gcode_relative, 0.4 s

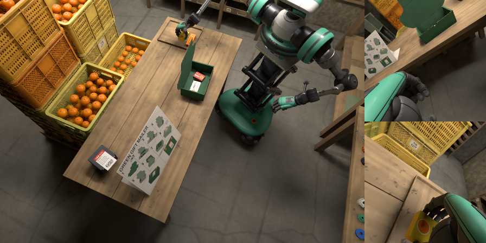R 347 -597 88, -5 2 -100, 34 -94 -4, 50, tips 15 13 124, 21 78 125, 4 78 125, -13 78 122, -27 75 109. L 301 301 166, 1 0 -100, -65 76 0, 36, tips 15 -22 124, 21 -72 125, 4 -72 126, -12 -73 122, -28 -75 109. Base. Camera 1226 506 1409, -29 -35 -89, -79 62 1

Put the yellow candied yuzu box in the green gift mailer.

T1 G91 G1 X-22.9 Y60.7 Z58.4 A6.0 B7.9 C12.2 S34.8
T2 G91 G1 X0.0 Y0.0 Z0.0 A0.0 B0.0 C0.0 S35.7
